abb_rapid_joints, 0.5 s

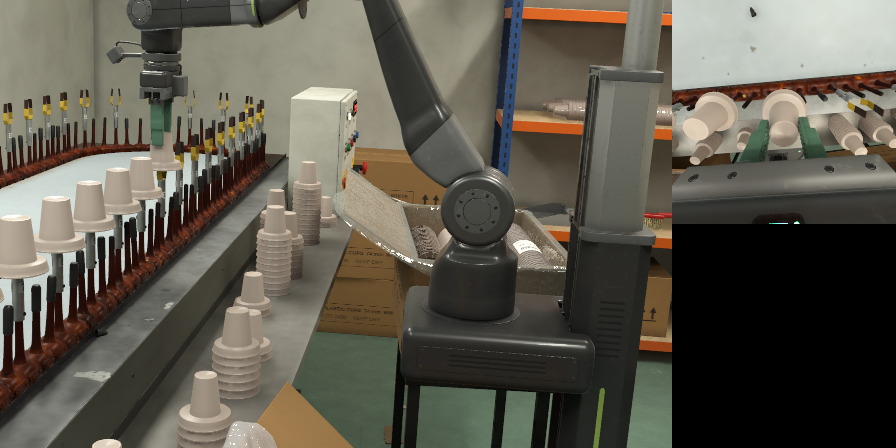R joints 5 38 57 0 85 -5, 633 -120 224, 0 0 -100, 0 -100 0, 36. Torso joints 436. Base. Camera 156 1491 454, 9 -97 -22, -99 -10 5
MoveAbsJ [5.4,38.2,57.1,0.0,84.7,-5.4], vmax, fine, tool0;
g_MoveTo 35.5;
Set_torso [435.5];
Set_base [0.0,0.0,0.0];

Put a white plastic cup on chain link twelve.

MoveAbsJ [5.4,39.2,60.1,0.0,80.7,-5.4], vmax, fine, tool0;
g_MoveTo 65.6;
